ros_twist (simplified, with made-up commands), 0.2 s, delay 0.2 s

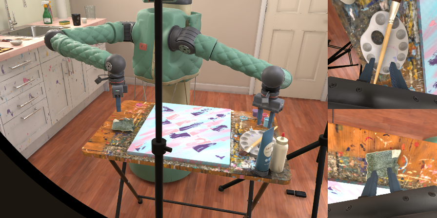R 686 232 101, 1 0 -100, -71 -70 -1, 24. L 441 835 96, 0 0 -100, -14 -99 0, 36. Camera 1556 1085 667, -74 -51 -43, -57 82 0

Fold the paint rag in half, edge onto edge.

right_twist: {linear: {x: -0.002, y: -0.015, z: 0.006}, angular: {x: -0.03, y: -0.01, z: -0.19}}
right_gripper: {position: 0.024}
left_twist: {linear: {x: 0.000, y: 0.000, z: 0.000}, angular: {x: 0.00, y: 0.00, z: 0.00}}
left_gripper: {position: 0.036}
